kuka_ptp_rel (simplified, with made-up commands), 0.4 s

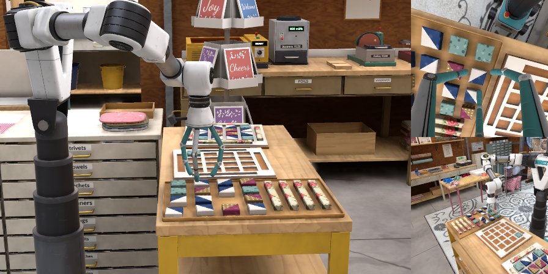R joints 99 38 -122 121 81 -64 0, 481 -117 45, 0 0 -100, 12 99 0, 61, tips 0 -37 199, 32 19 200, -32 18 200. Torso joints 403. Base. Camera 659 -1818 605, -9 96 -25, 100 9 -1

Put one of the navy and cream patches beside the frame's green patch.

PTP_REL {A1 -1.49, A2 -0.34, A3 -0.43, A4 -0.85, A5 -1.50, A6 0.73, A7 0.23}
GRIP(60.6)
SET_thumb({thumb_x 0.0, thumb_y 1.1, thumb_z 0.5})
SET_index({index_x -0.9, index_y -0.4, index_z 0.0})
SET_middle({middle_x 1.7, middle_y -1.1, middle_z 0.0})
